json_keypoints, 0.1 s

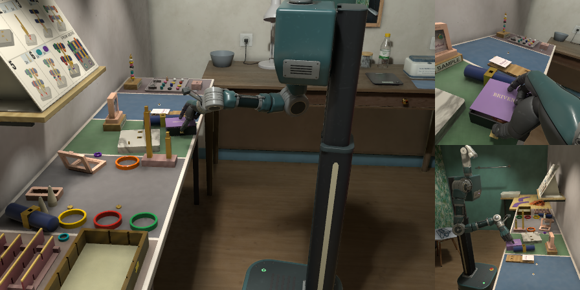R 492 -203 45, 53 3 -85, 35 -92 19, 48, tips 16 4 124, 15 89 125, 6 44 75, -10 40 66, -21 39 59. Base. Camera -13 1354 707, 20 -88 -42, -97 -22 0
{"arm": {"points": [428.2, -206.1, 146.9, 480.2, -171.5, 38.9, 504.1, -233.8, 51.9], "thumb": [15.6, 3.5, 124.1], "index": [14.9, 89.4, 125.2], "middle": [6.2, 43.7, 74.6], "ring": [-9.5, 39.8, 65.9], "little": [-20.6, 39.2, 59.4]}, "base": [0.0, 0.0, 0.000]}

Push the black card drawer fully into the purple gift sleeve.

{"arm": {"points": [430.2, -210.1, 145.6, 482.1, -175.5, 37.7, 505.9, -237.4, 50.4], "thumb": [15.4, 4.4, 124.2], "index": [14.1, 89.5, 125.2], "middle": [5.4, 43.7, 74.2], "ring": [-9.6, 39.7, 65.9], "little": [-21.0, 39.3, 59.2]}, "base": [0.1, -0.2, 0.000]}
